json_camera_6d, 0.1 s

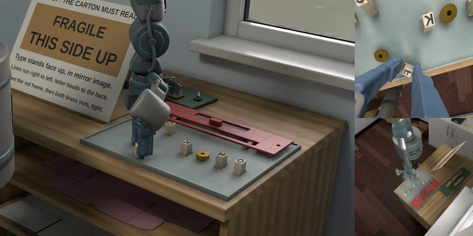R -71 67 1277, -6 93 37, 32 37 -87, 28. Base. Camera 576, 6 -93 -37
{"arm": {"position": [-0.071, 0.067, 1.277], "rotation": [0.946, -0.070, 0.318, 0.321, 0.369, -0.872], "gripper": 0.028}, "base": [0.000, 0.000, 0.000]}

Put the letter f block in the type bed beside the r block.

{"arm": {"position": [-0.071, 0.070, 1.279], "rotation": [0.946, -0.071, 0.317, 0.321, 0.369, -0.872], "gripper": 0.028}, "base": [0.000, 0.000, 0.000]}
